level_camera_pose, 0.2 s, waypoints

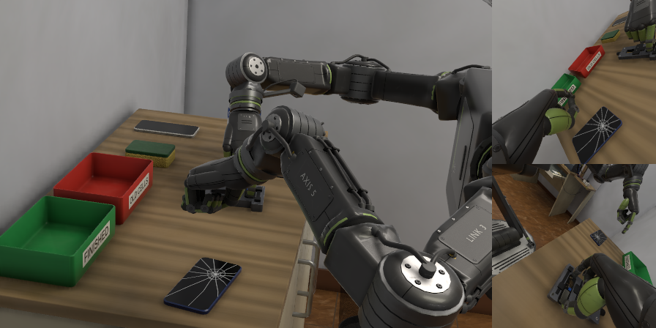R 47 584 1367, 1 100 -1, 3 -1 -100, 32, tips 15 13 124, 15 76 125, 6 45 63, -10 43 56, -22 42 51. L -16 510 1030, -11 99 8, 81 13 -57, 0, tips 33 -78 95, 29 -110 121, 5 -41 64, -10 -37 58, -22 -37 54. Camera 617, 2 37 93, 100 -7 0
R512646592501600499503499400032t500500500i500500500m500500500r500500500l500500500 L496627508489599508581513443000t500500500i500500500m500500500r500500500l500500500

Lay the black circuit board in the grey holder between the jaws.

R512646592501600499503499400041t501491500i500513500m500498508r500497508l501498507 Lt500499500i499500500l500500501
